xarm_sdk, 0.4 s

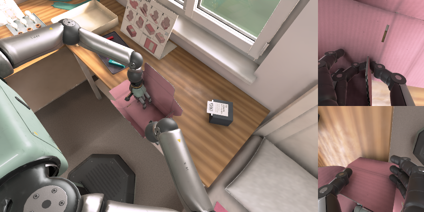R 482 -167 887, 41 16 -90, -91 0 -41, 80, tips 0 -50 145, 23 48 146, 0 48 147, -23 47 147. L 537 94 800, 0 1 -100, -14 99 1, 0, tips 0 4 144, 23 -61 146, 0 -11 142, -23 -65 146. Base. Camera 227 -364 1696, 36 33 -87, 72 -69 3
right.set_servo_cartesian([481.9, -167.0, 887.4, -155.5, 8.4, -86.3])
right.set_gripper_position(536)
right.move_thumb(0.0, -49.7, 145.3)
right.move_index(23.0, 47.7, 146.3)
right.move_middle(0.0, 47.6, 146.6)
right.move_ring(-23.0, 47.4, 146.5)
left.set_servo_cartesian([536.8, 93.6, 799.5, 179.5, 0.3, -171.8])
left.set_gripper_position(0)
left.move_thumb(0.0, 3.9, 143.6)
left.move_index(23.0, -61.3, 145.8)
left.move_middle(0.0, -10.6, 142.4)
left.move_ring(-23.0, -65.1, 145.7)
base.move(0.0, 0.0, 0.0)

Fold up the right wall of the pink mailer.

right.set_servo_cartesian([487.9, -156.3, 876.2, -160.5, 9.5, -81.5])
right.set_gripper_position(539)
right.move_thumb(0.0, -50.0, 145.2)
right.move_index(23.0, 48.0, 146.3)
right.move_middle(0.0, 48.5, 146.6)
right.move_ring(-23.0, 48.5, 146.6)
left.set_servo_cartesian([534.6, 96.0, 781.0, 177.3, 0.6, -171.7])
left.move_thumb(0.0, -10.6, 136.7)
left.move_index(23.0, -56.0, 148.0)
left.move_middle(0.0, 11.1, 132.1)
left.move_ring(-23.0, -64.7, 145.8)
base.move(0.1, 0.1, 0.0)
